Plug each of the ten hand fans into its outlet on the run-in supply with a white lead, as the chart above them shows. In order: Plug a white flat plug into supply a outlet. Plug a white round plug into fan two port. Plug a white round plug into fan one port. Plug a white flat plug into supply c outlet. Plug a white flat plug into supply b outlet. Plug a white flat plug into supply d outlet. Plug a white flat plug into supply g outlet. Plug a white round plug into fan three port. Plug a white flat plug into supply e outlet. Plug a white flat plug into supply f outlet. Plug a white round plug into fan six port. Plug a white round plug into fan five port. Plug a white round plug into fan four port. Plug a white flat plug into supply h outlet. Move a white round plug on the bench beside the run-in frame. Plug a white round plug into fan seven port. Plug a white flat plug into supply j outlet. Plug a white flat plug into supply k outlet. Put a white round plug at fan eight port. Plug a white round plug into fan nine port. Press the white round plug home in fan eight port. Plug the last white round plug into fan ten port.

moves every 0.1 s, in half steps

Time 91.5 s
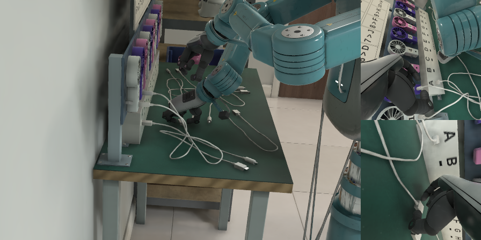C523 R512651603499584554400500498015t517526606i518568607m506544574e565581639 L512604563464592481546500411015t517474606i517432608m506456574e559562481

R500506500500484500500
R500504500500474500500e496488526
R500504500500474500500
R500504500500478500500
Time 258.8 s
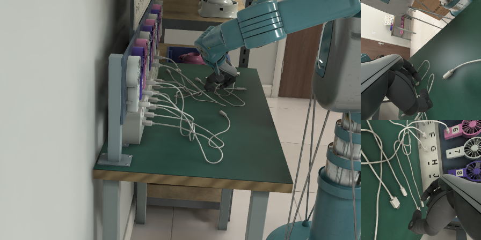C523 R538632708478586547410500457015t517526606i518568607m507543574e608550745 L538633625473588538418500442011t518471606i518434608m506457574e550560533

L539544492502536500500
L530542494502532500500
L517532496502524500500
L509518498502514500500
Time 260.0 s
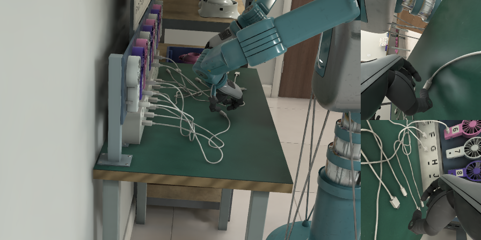C523 R538633708478586547410500457015t517526606i518568607m507543574e608550745 L543649624481588544408500461011t518471606i518434608m506457574e552571538

L500528500e505518507
L500518500e503512505
L500514500e501508504
hold
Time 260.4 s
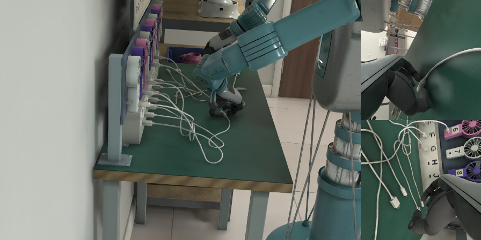C523 R539632708478586547410500457015t517526606i518568607m507543574e608551745 L543652624481588544408499461011t517471606i518434607m506457574e553574539

hold
Lt500495500i500504501
hold
hold
Li500504501
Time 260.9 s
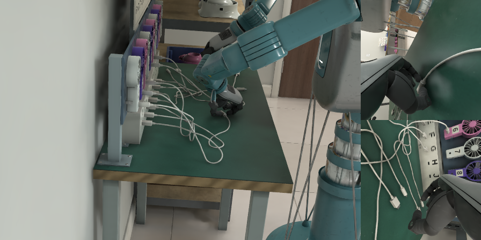C523 R539632708478586547410500457015t517526606i518568607m507543574e608551745 L544652624481588544408500461005t517467606i518437607m506457574e552574539

Li500504501
hold
Lt500498501i500504501
Li500504501
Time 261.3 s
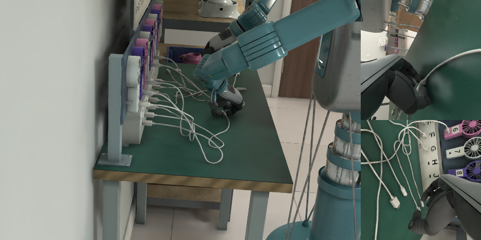C523 R539632708478586547410500457015t517526606i518568607m507543574e608551745 L544652624481588544408500461003t517466606i518439607m506457574e552574539

Lt500497500
Li500500501
Lt501494496i501507496m500500498
Lt502487491i503515491m500500497
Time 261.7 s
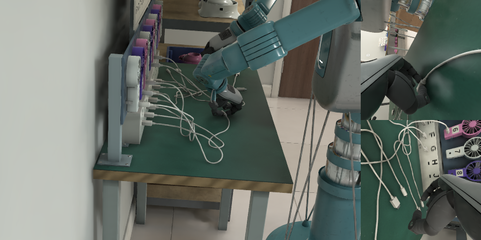C523 R539632708478586547410500457015t517526606i518568607m507543574e608551745 L543652624481588544408500461000t517463606i518440607m506457574e552574539

Lt503481487i504520487m500500497
Lm500500497
L499502496i504520488m500500497
L499492496i504520487m500500497
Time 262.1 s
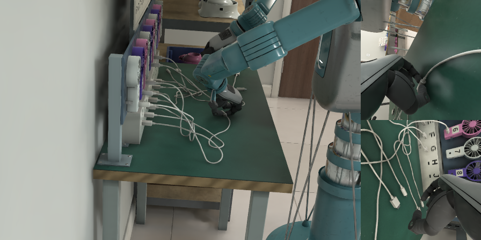C523 R538632708478586547410500457015t517526606i518568607m507543574e608551745 L543652624481588544408500461000t518463606i519441607m506457570e552574539

L497476497500498500500m500500497
L494458501500494500500i504519487m500500497
L487448501498486500500t501486490i503516490m500500497
L478442499497474497500t501490493i503512493m500500497e490454481
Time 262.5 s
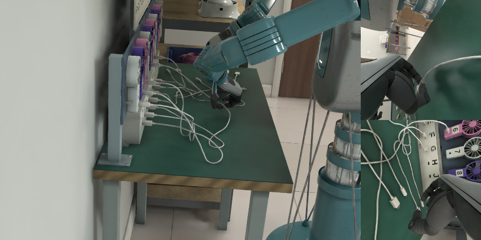C523 R538632708478586547410500457015t517526606i518568607m507543574e608551745 L542644624478588542410499456000t518463606i519442608m506457566e551569536

L470440497495466497500t500492495i501510495m500500497
L466438499495464497500
L464440498495464495500m500499498
L462442498495464495500t502492496
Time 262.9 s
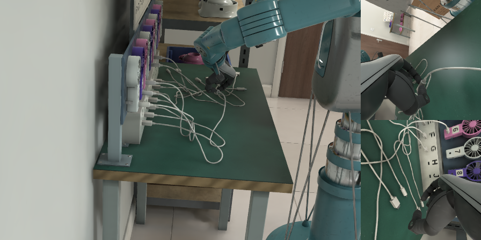C523 R538632708478586547410500457015t517526606i518568607m507543574e608550745 L536633623472590534422499437000t517464606i518442608m506457564e549558533

L458446495495464495500m500498499e491446494
L457450493495466493500
L451456489495466493500t501490495i502510494
L442466485495464495500t501491495i502509494
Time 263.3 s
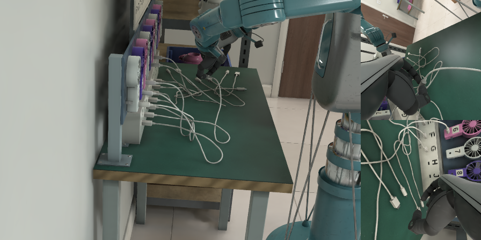C523 R538632708478586547410500457015t517526606i518568607m507543574e608551745 L525621621468593521444500417001t518464606i518442608m506454562e548548531

L437480480497462497500
L438496476500464500500
L438506474501464504500e501484496
L440512475502466509500e500480500
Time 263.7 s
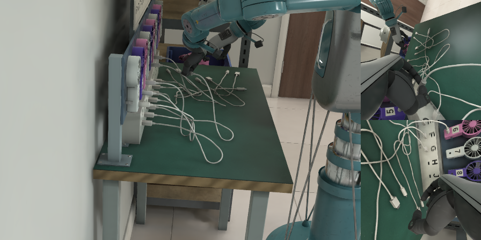C523 R538632708478586547410500457015t517526606i518568607m507543574e608551745 L511619616465593511469499405001t518464606i518442607m506454562e548544530

L444508477504468511500t501490495i502510494
L445500478503468515500e499472504
L447494482501472515500i502509494e496484507
L453490490502480511500t500489494i502511493e500502500
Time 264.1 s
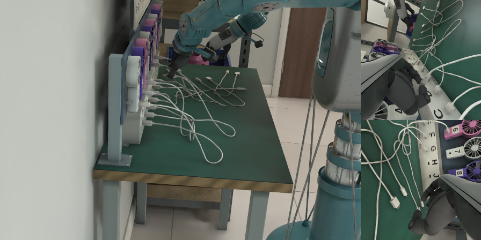C523 R538632708478586547410500457015t517526606i518568607m507543574e608551745 L501619611455589504489499401001t518464606i518442607m506454562e548540531

L460492495501488506500i502510493e500512502
L470496497t500491495i502509494
L482500500
hold
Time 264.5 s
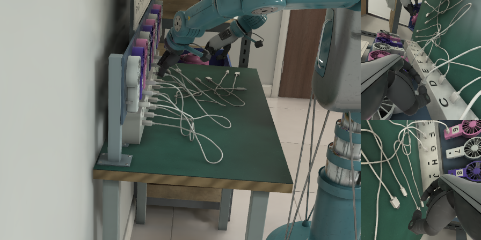C523 R538632708478586547410500457015t517526606i518568607m507543574e608550745 L493618610452588501496499400001t518464606i518442607m506454562e547542532

hold
hold
L494500501
L487502501
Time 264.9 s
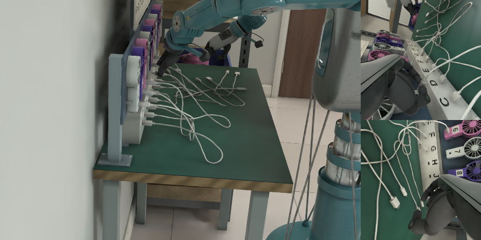C523 R538632708478586547410500457015t517526606i518568607m507543574e608550745 L492618610452588501496499400001t518464606i518442607m506454562e547542533

L487502501
L492502500
L494500501
L496500501
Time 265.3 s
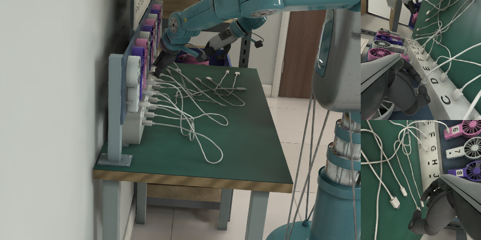C523 R538632708478586547410500457015t517526606i518568607m507543574e608550745 L490618610452588501496499400001t518464606i518442607m506454562e547544533

L496500501
L494500501
Lt500490495i502510494
Lt500488494i502512493
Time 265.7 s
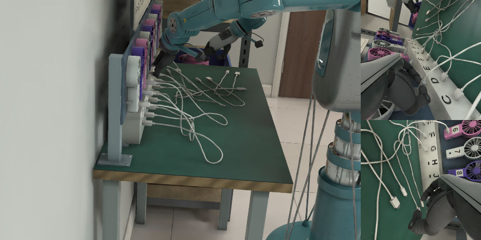C523 R538632708478586547410500457015t517526606i518568607m507543574e608550745 L489618610452588501496499400001t518464606i518443607m506454562e547544534

Lt501486492i503514491
Lt501483490i504516489
Lt501480488i504518487
L496498499t501479487i504519486
L493496496t502478486i505520485
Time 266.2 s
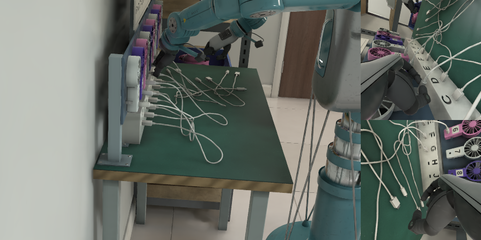C523 R538632708478586547410500457015t517526606i518568607m507543574e608550745 L489618610452588501496499400001t519464606i519442607m506454562e547544534

L488496497
L486498497
hold
hold
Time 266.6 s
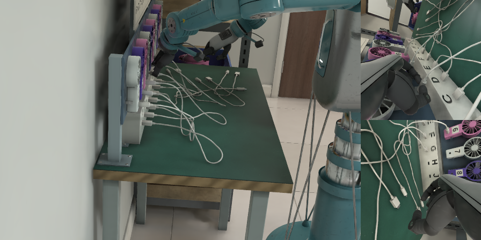C523 R539632708478586547410500457015t517526606i518568607m507543574e608550745 L489618610452588501496499400001t519464606i518442607m506454562e547545534

L494500499t501483490i504516490
L498502500t500494497i501506497
Lt500501500i500499500
Lt500502500
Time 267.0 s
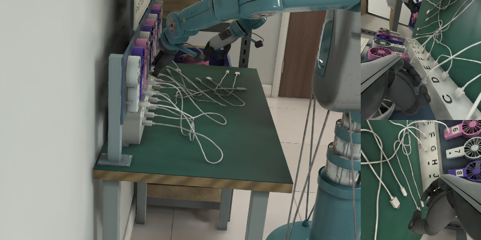C523 R538632708478586547410500457015t517526606i518568607m507543574e608550745 L489618610452588501496499400001t519464606i518442607m506454562e547545534

Lt500502500i500498500
Lt500503501i500497500
Lt500504500i499496500
Lm500501502
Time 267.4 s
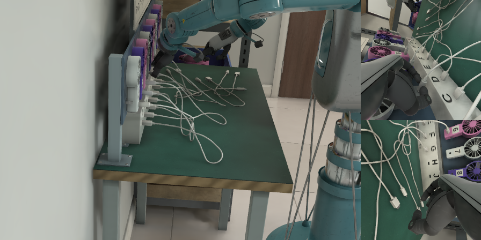C523 R538632708478586547410500457015t517526606i518568607m507543574e608550745 L488618610452588501496499400006t519468607i518439607m506454562e547545534

L502500500t499502499m500502506
L510502502t499501500i500499500m500502507
L516502501m500501507
L520504500m500500506e501484496
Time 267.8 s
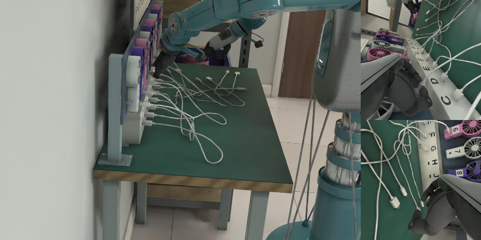C523 R538632708478586547410500457015t517526606i518568607m507543574e608550745 L490619611452588501496499400008t518470606i518437607m506457569e547544533

L520502500e500480498
L512502501
L504500501m500500502
hold
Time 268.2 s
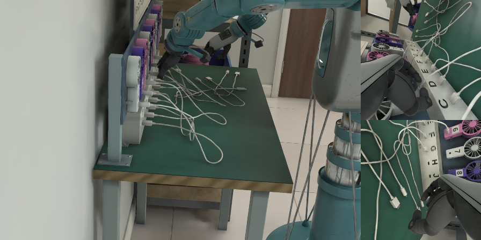C523 R538632708478586547410500457015t517526606i518568607m507543574e608550745 L493619611452588501496499400008t518470606i518437607m506457574e547541533

Lt499497500i500502500
Lt499495500i500504500
hold
Lt500497500i500505500
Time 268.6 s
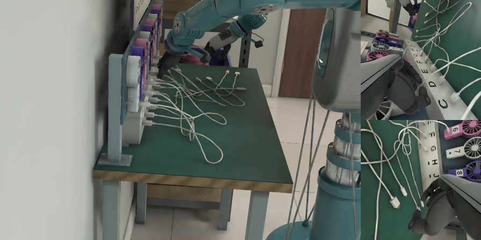C523 R538632708478586547410500457015t517526606i518568607m507543574e608550745 L493619611452588501496499400002t517466606i518440608m506457574e547541533

Li500504500
Lt500502500i500499500
Lt501498498i501503498m500500499
Lt501490494i502510494m500500497
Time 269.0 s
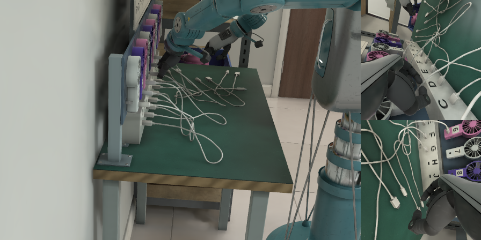C523 R538632708478586547410500457015t517526606i518568607m507543574e608550745 L493619611452588501496499400000t518465606i519443607m506457574e547542533

Lt502484491i503516491
Lt501487493i502512494m500500497
Lt501488494i502510495m500500497
L498496500t500494497i500505498m500500497
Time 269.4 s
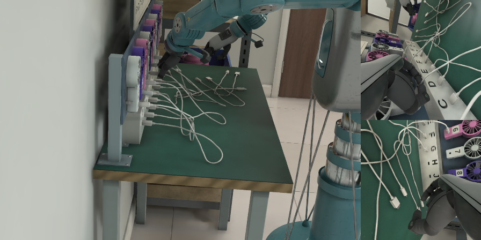C523 R538632708478586547410500457015t517526606i518568607m507543574e608550745 L493619611452588501496499400000t518461605i520447605m506457570e547542533

L494494499t500498499i499502500m500500497
L492496498t499499500i499501501m500500497
L488498497m500500497
L482498496m500500497
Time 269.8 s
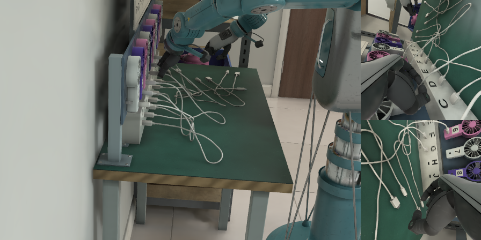C523 R539632708478586547410500457015t517526606i518568607m507543574e608550745 L493619610452588501496499400000t518463606i519447606m506457566e547542533

L478496497m500499498
L476496497
L482498498t500498500i500500501m500499501
L484496499t500499500m500500502
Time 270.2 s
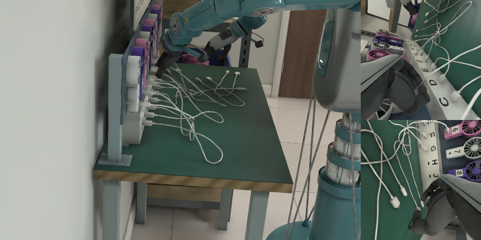C523 R539632708478586547410500457015t517526606i518568607m507543574e608550745 L492619610452588501495499400000t518463606i519447606m506456566e547543534

Lm500500503
Lm500501503
Li499499502m500500503
Lt499499500
R491502504 L486496499t499502501i499495502m500500502
R483506511500502500500 L488496499t499507501i498489502m500501503
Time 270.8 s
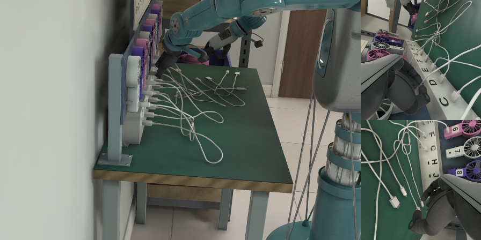C523 R538632709478586547410500457015t517526606i518568607m507543574e608550745 L491619610452588501496499400000t518464606i519446605m507456570e547543534

R467510521500504500500e483496492 L492498500t499511500i498485502m500501504
R454514531502506500500 L496498499t499510501i497484503
R442516540502506500500 L508498500m500500502
R437518545502508500500 L516490500t500503500i500497500m500499502
